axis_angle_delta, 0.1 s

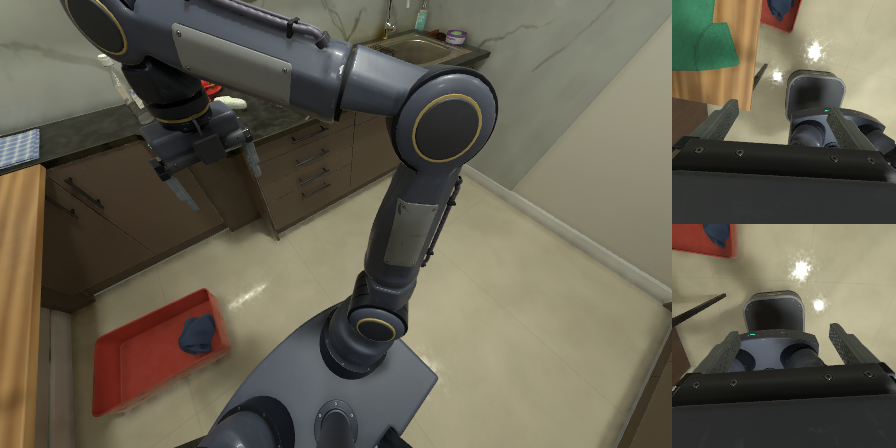R 362 -100 244, 0 0 -100, 0 -100 0, 110. L 382 296 296, 0 0 -100, 0 -100 0, 110. Base. Head -43 54. Camera 23 -48 523, 42 -40 -81, -68 -73 0

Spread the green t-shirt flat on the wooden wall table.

right position: 0.1 0.0 0.0; rotation: 0.96 0.28 -0.05 0.1
left position: 0.1 0.0 0.0; rotation: 0.93 0.32 -0.19 0.1
base: 2.4 -2.3 4.5
